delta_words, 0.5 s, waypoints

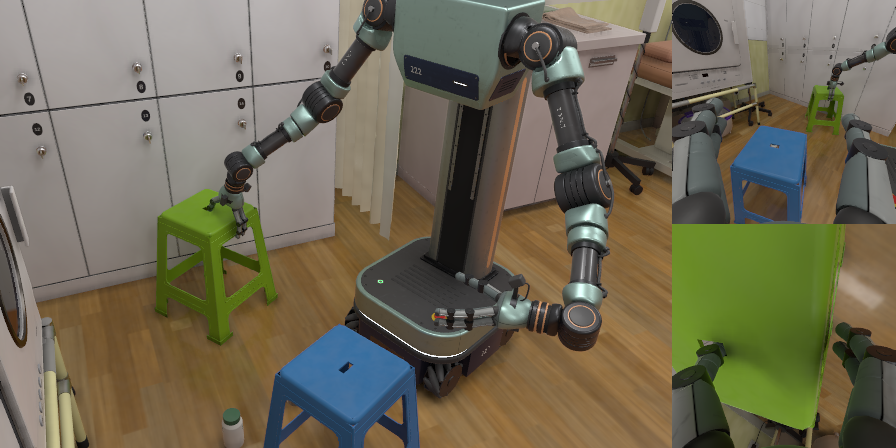R -335 1010 1627, -26 95 17, 80 31 -51, 117, tips 0 -70 144, 12 64 147, -12 64 147. L 250 725 907, -90 7 42, 43 3 90, 126, tips 0 75 145, 12 -74 147, -12 -74 147. Camera 1391, 1 53 85, 100 -3 0

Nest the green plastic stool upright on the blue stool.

R left 1 down 2 tipaway 0 close 30t500545501i500468502m500468502 L right 0
